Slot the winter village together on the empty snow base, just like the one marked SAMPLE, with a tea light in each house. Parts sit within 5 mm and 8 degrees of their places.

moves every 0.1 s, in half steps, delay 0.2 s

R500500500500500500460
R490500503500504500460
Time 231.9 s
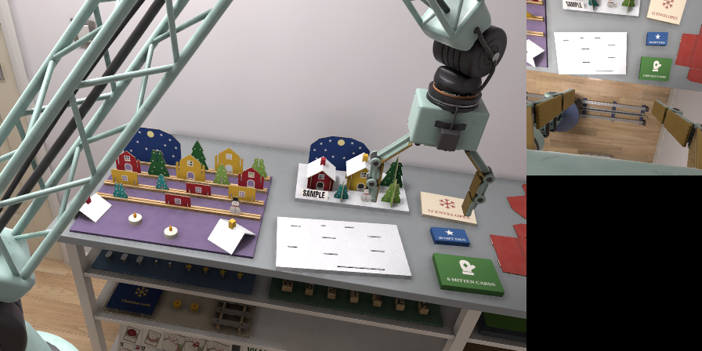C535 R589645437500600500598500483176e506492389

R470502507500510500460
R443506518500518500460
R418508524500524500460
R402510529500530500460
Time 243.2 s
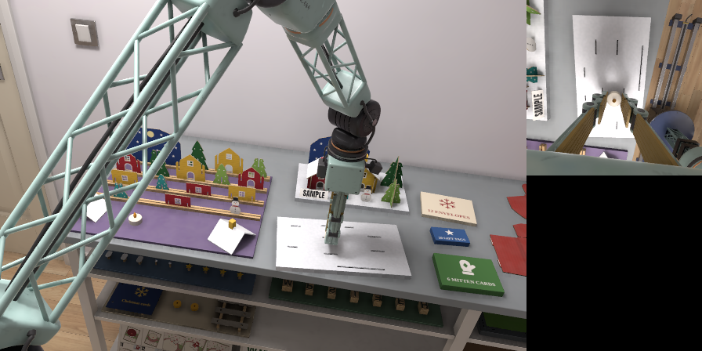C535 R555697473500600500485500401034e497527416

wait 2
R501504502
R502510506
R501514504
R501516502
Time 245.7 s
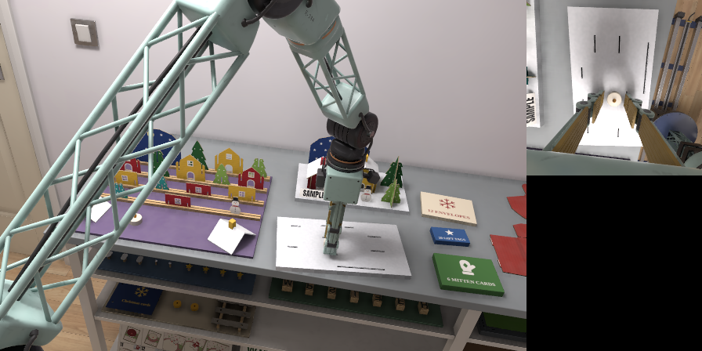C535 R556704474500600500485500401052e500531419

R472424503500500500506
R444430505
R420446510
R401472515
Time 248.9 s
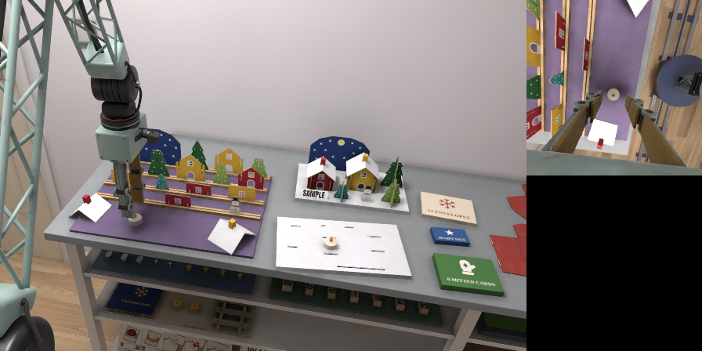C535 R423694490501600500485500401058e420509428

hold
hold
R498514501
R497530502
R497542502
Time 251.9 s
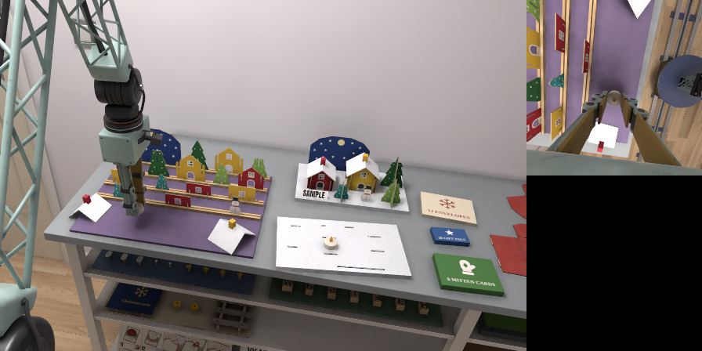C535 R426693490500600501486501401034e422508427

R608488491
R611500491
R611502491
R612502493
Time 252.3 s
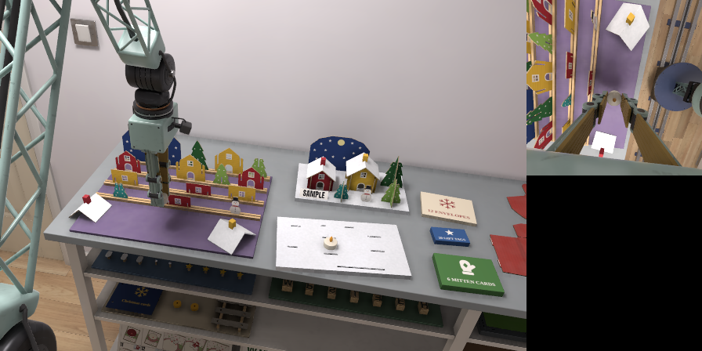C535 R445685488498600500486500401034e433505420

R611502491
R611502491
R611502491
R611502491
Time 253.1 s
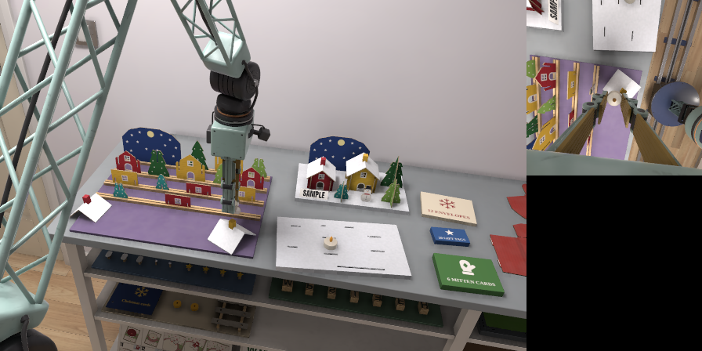C535 R491685485498600500486500401034e458509418

R612504493
R611504491
R612502488
R611504491
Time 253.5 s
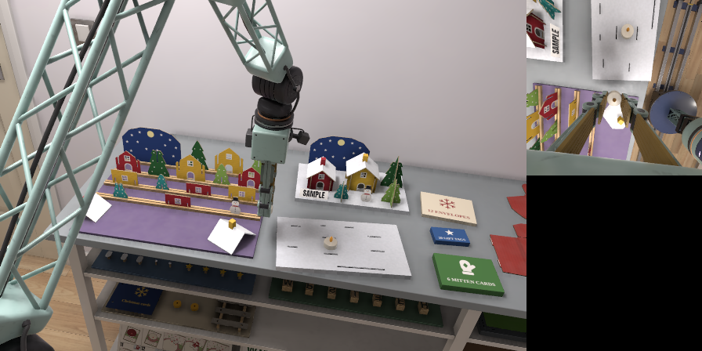C535 R515685483498600500485500401034e471513417

R611502491
R612504493
R614502491
R611504491
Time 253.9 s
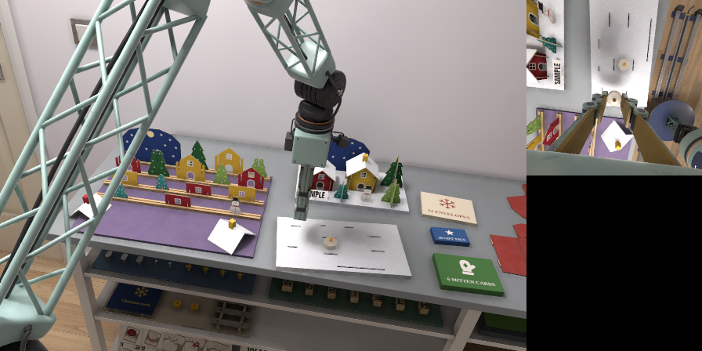C535 R537685481498600500485500401034e484519416

R611504491
R611504491
R611506491
R604520492
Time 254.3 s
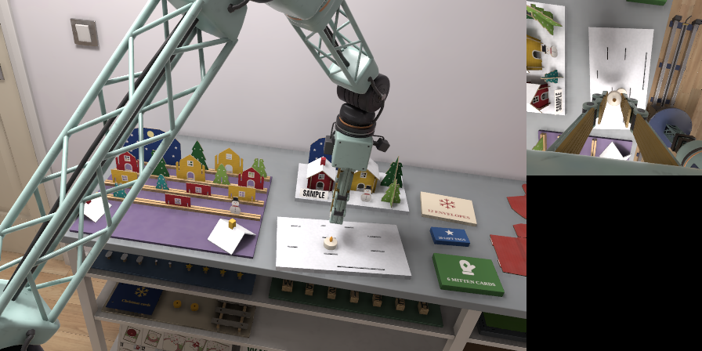C535 R561685479498600500485500401034e496526415

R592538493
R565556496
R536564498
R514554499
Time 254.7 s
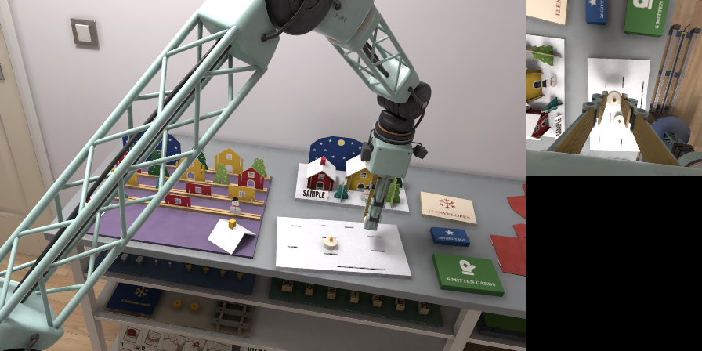C535 R582688477498600499485499401034e510537415

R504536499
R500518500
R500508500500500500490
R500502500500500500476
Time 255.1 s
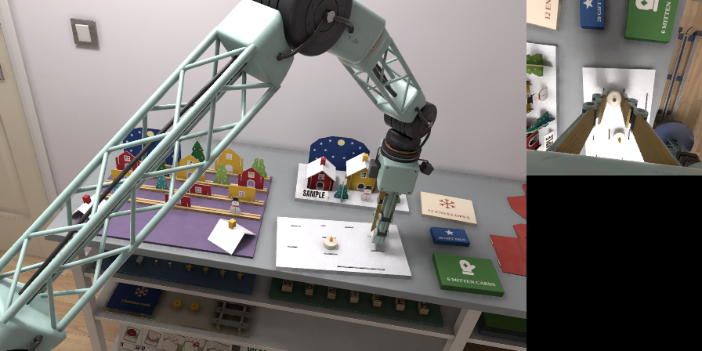C535 R587699477500600500485500401028e515543418

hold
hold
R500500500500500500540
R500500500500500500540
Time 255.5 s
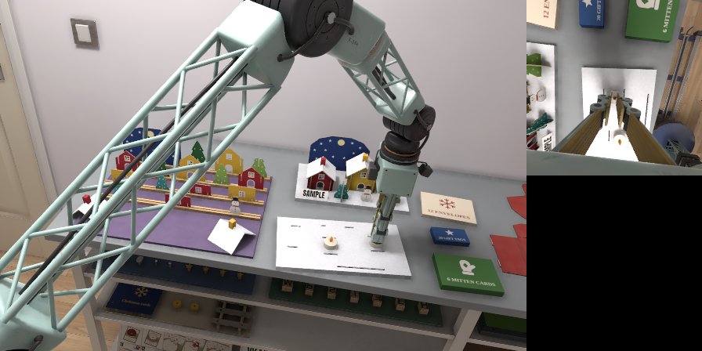C535 R587700477500600500485500401009e515543418

R500500500500500500540
R500500500500500500537
hold
hold
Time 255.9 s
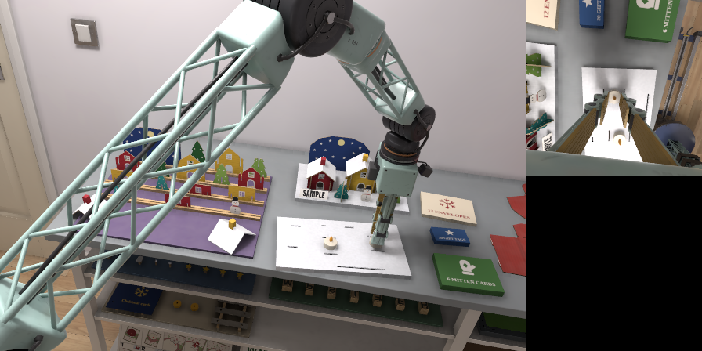C535 R587700477500600500485500401035e515543418

hold
hold
R500510500
R500518500
R499522498
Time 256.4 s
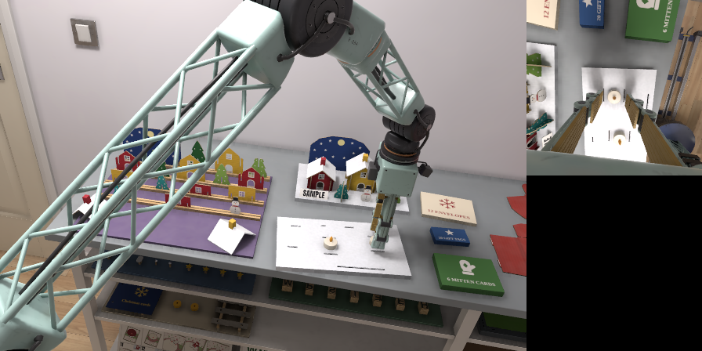C535 R587700477500600500485500401058e515543418

R499514498
R500508500
hold
hold
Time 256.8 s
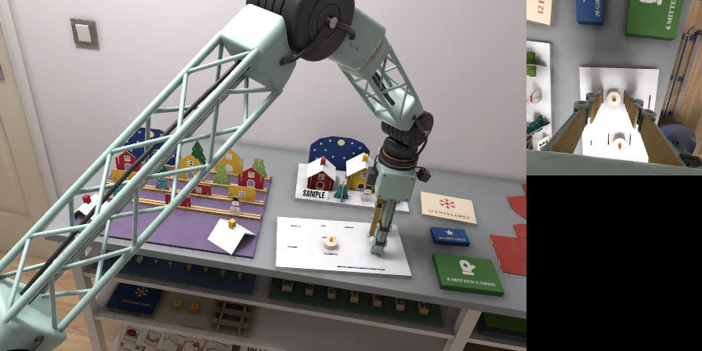C535 R587704477500600500485500401058e516545419

R500498500500500500460
R500500500500500500460
R500500500500500500460
R500500500500500500460
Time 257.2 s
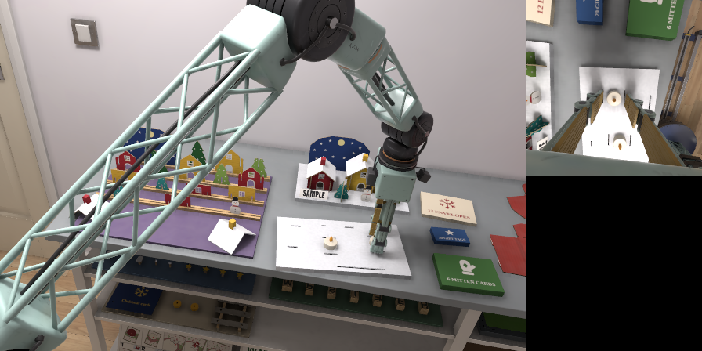C535 R587704477500600500485500401050e516545419

R500500500500500500490
R500500500500500500490
R500500500500500500490
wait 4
R502498499
R503496500
hold
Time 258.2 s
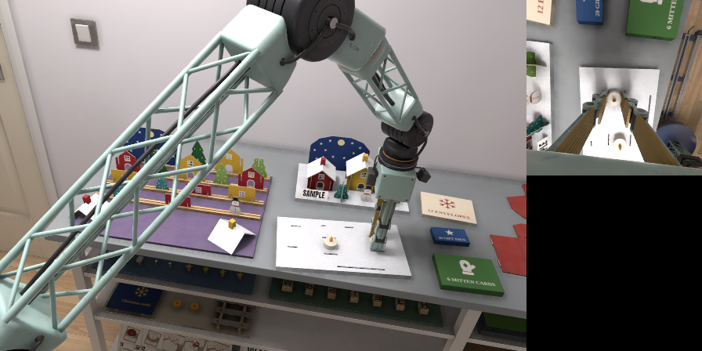C535 R587704477500600500485500401034e516545419

R501500502
R500504500
R500506500
hold
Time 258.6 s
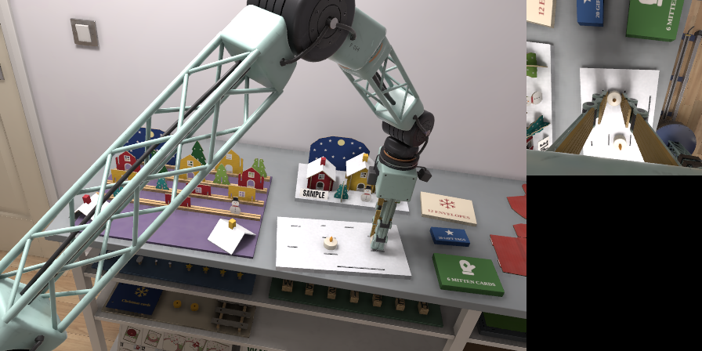C535 R587704477500600500485500401034e516545419

hold
R500502500500500500518
hold
hold
hold
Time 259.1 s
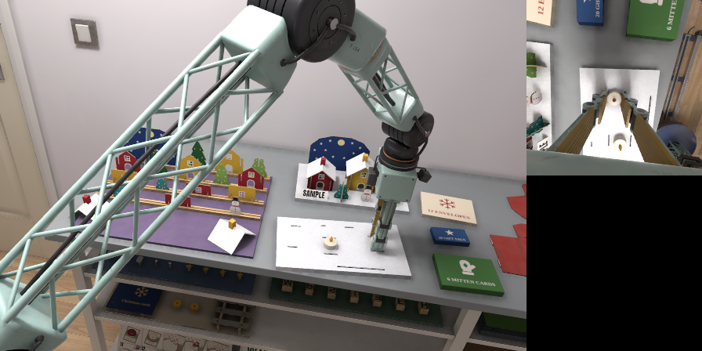C535 R587704477500600500485500401034e516546419

hold
hold
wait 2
R500480500
R500456500
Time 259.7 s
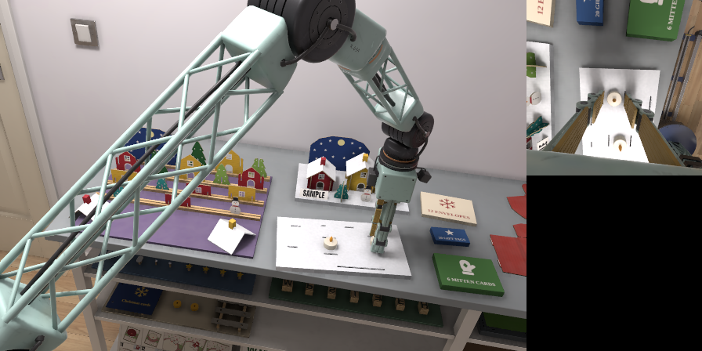C535 R587704477500600500485500401052e516546419

R500424500
R498406501
R492396506
R481398514498500501470
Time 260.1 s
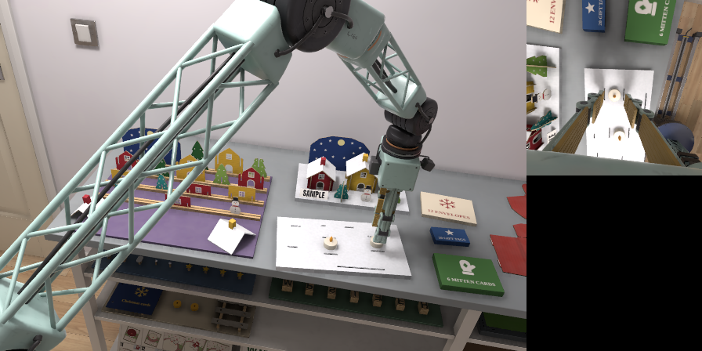C535 R587693477500600500485500401052e514541417

R454426535
R425456554
R410482566498500501500
R407492566
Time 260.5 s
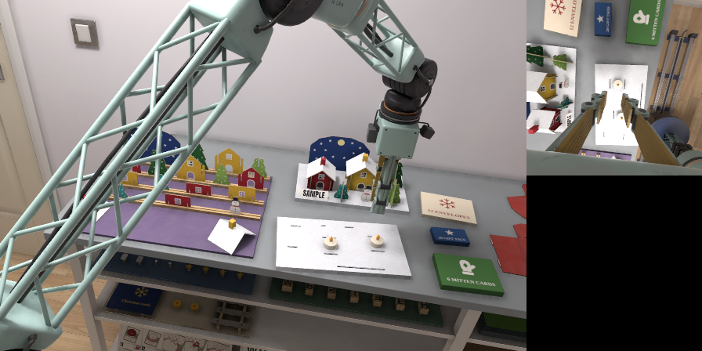C535 R581674482500600500485500401031e505532414

R408494567
R405494567
R407494566
R407494566
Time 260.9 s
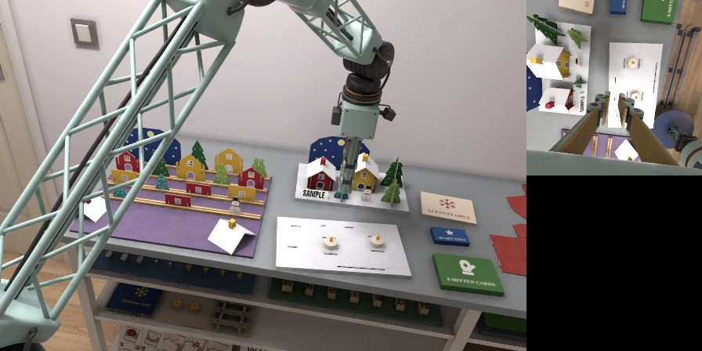C535 R561672496501600499485500401022e494528420

R408496567
R408496567
R408494567
R407494566
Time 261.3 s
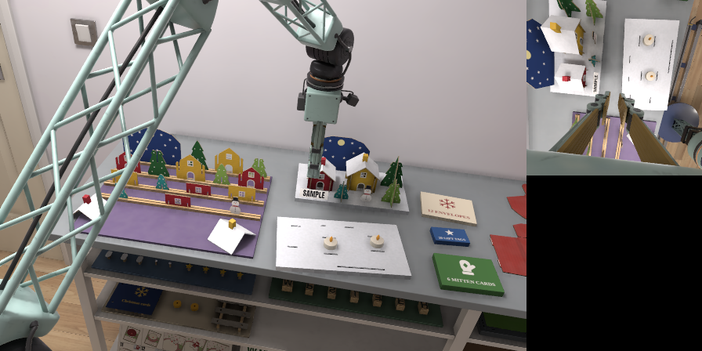C535 R541671510501600499485499401022e483526427

R407494566
R408496567
R408496567
R407496566
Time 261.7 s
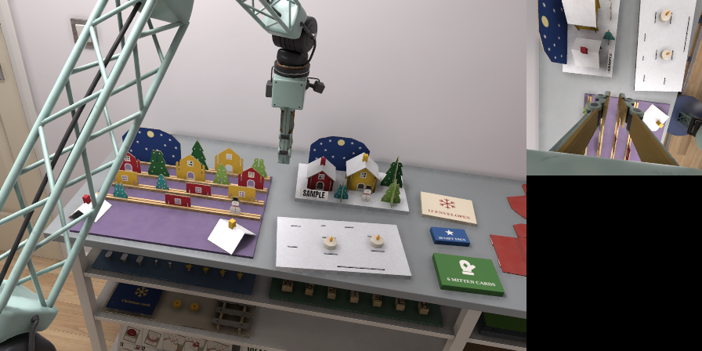C535 R522670524501600499485499401022e472526435

R408494564
R408494564
R410496566
R411502565
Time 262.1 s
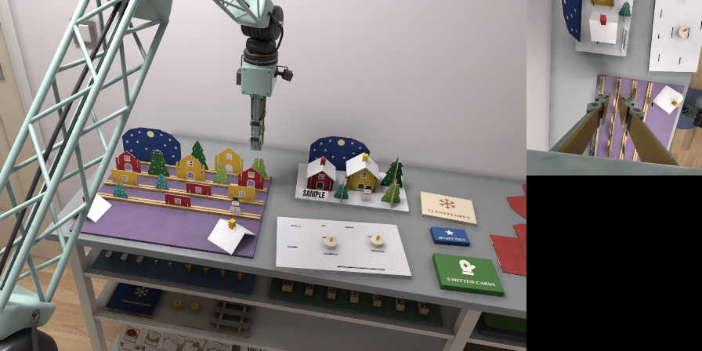C535 R502669538501600499485499401022e462529442

R430522550
R453542533
R478544517
R492534506
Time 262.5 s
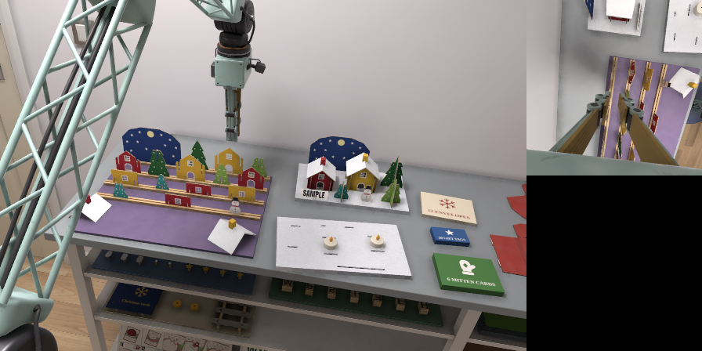C535 R485671550501600498485499401022e453533450

R500518500
hold
hold
hold
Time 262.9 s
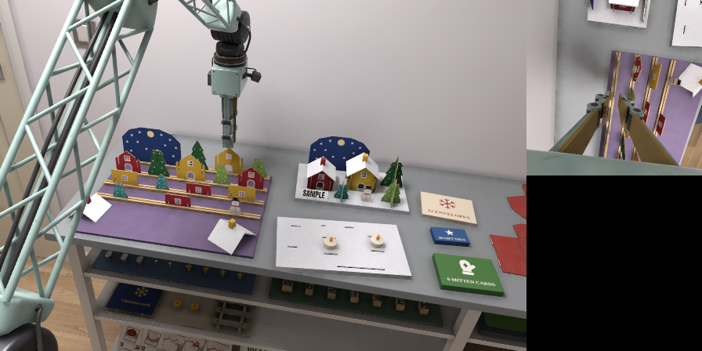C535 R483677551500600499485499401022e452536453

hold
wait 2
R498514501
R498528501
R498542501
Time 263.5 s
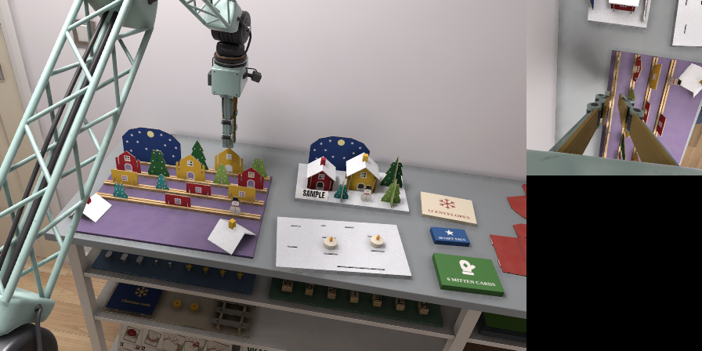C535 R483677551500600500485500401022e452536453

R500542500
R501536502502500499500
R500526500
R500512500
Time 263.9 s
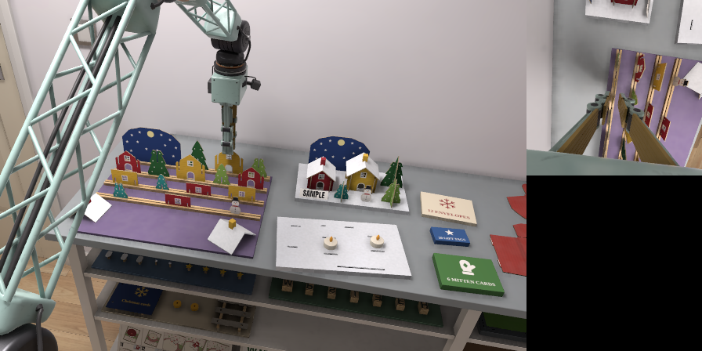C535 R483685552500600499485499401022e453539456

hold
R500500500
R500498500500500500478
hold
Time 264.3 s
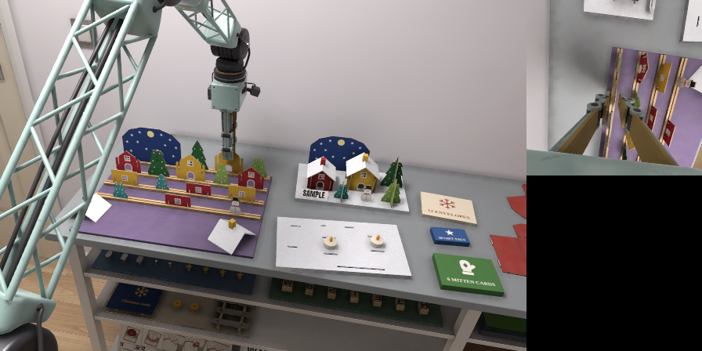C535 R483688552500600500485500401022e453540457

hold
hold
hold
hold
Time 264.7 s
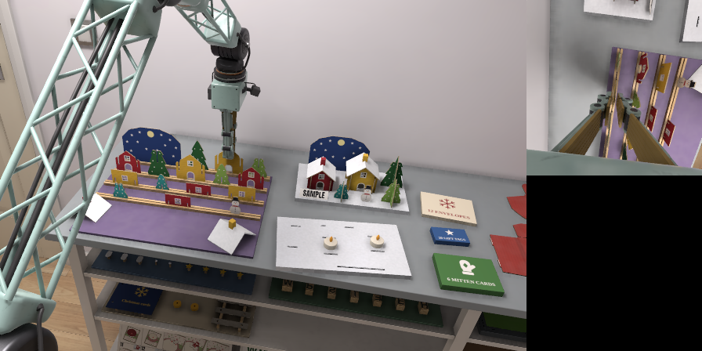C535 R483688552500600500485500401006e453540457

hold
hold
R500480500
R499458498
R504428495
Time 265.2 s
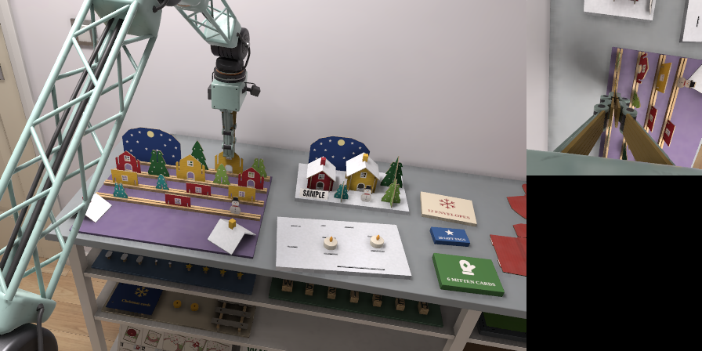C535 R483688552500600500485500401001e453540457

R510414490
R525410471
R543422450498498501500
R558450431
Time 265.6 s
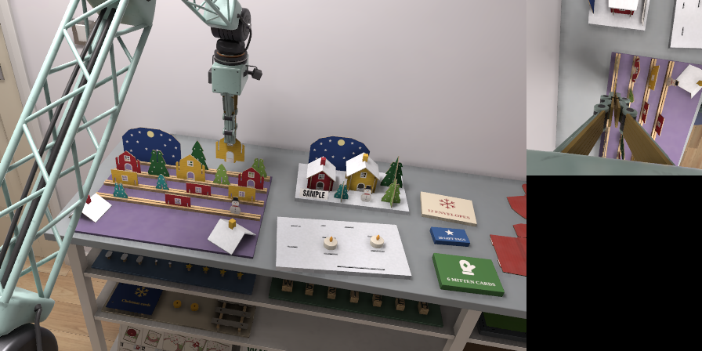C535 R485672550501600501485501401001e452534451

R567476419498496501500
R572496416
R573500414496498498500
R573502414496498498500
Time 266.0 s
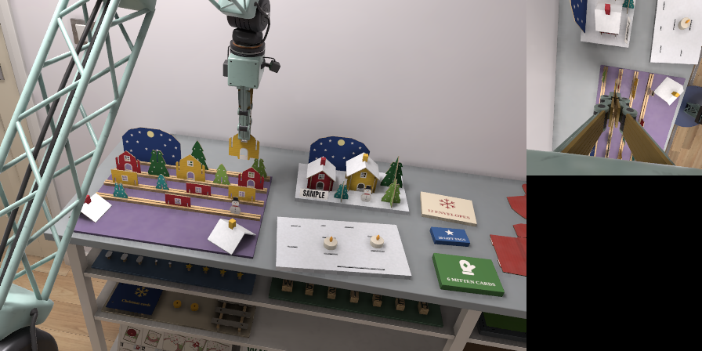C535 R497663535500600502488502401001e456524439

R573502414496496498500
R573504414
R573504414497496500500
R572502413
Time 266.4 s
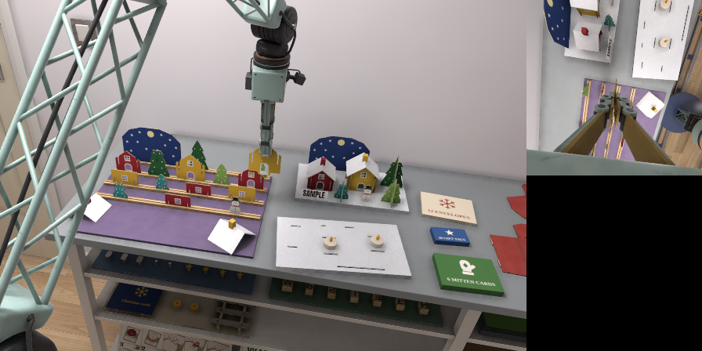C535 R512664517500600501490501401001e464518429

R573504414496498498500
R572502416496498498500
R572502416496496498500
R572502413
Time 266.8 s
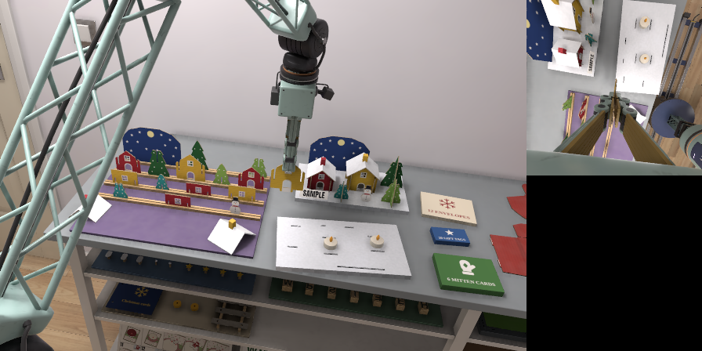C535 R528664499500600501492501400001e471514419

R573504414499498498500
R572510416498496497500
R570518420
R558538431496498498500
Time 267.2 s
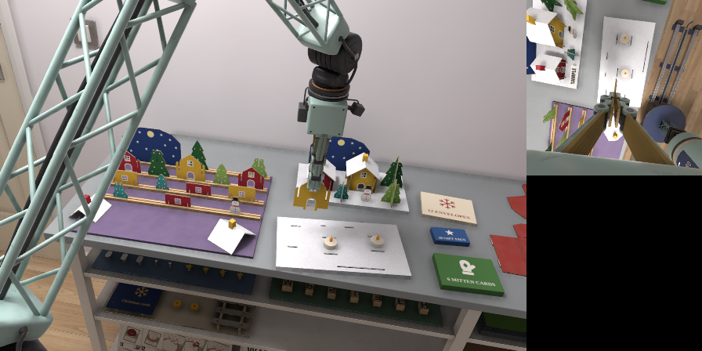C535 R543665481499600501494501400001e479512409

R546558445
R530572467
R515570484
R505556494
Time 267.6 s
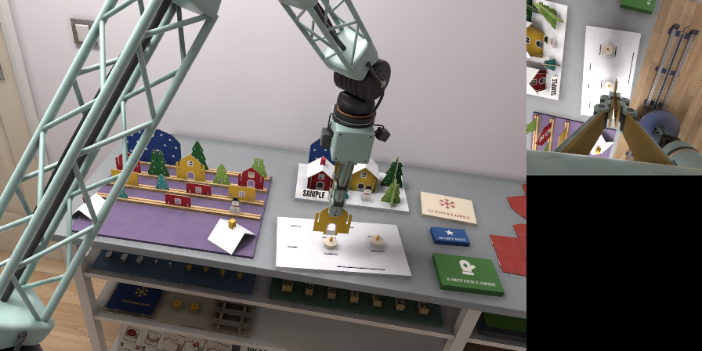C535 R554674467499600500496500400001e487514404

R500536497
R498516501
hold
hold
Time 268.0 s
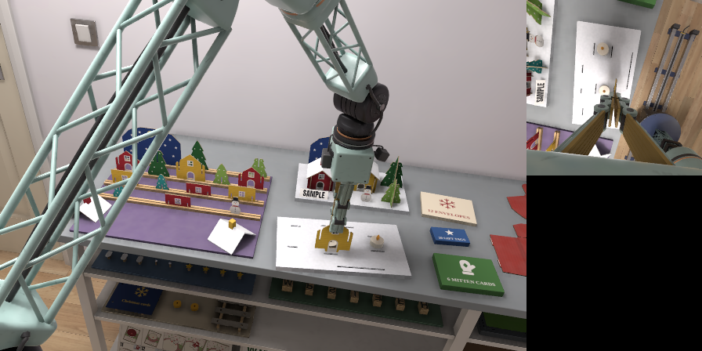C535 R556685466500600500496500400001e493519408

hold
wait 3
R500504500500498500500
R500508500
R500512500
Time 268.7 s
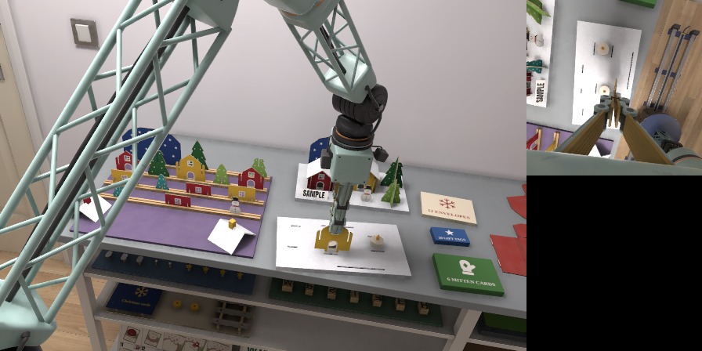C535 R556685466500600500496500400001e493519408

R500512500
R500512500
R500512500
R500512500
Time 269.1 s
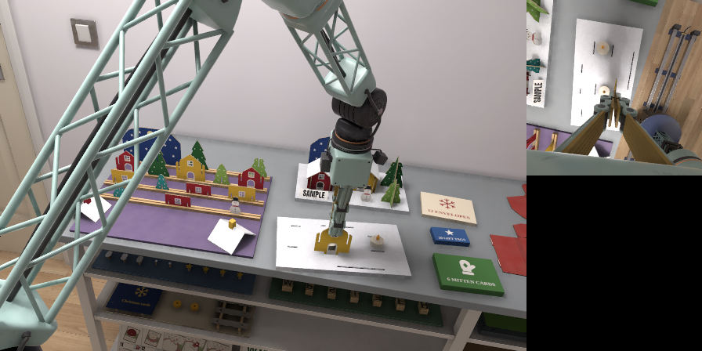C535 R555687466500600500496500400001e493520409

R500510500
R500506500
hold
hold
R500504500500500500510
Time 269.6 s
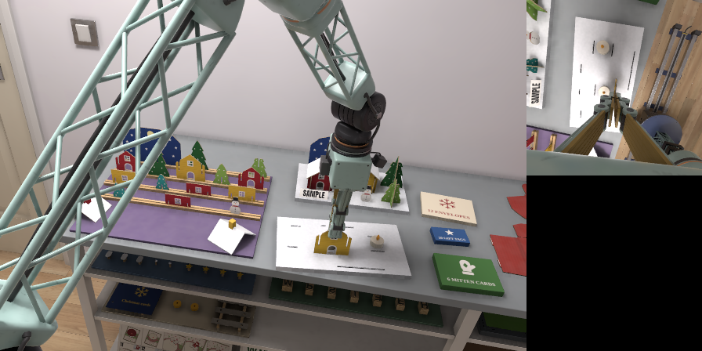C535 R556689466500600500497500400001e494521409

hold
R500504500500500500505
hold
hold
hold
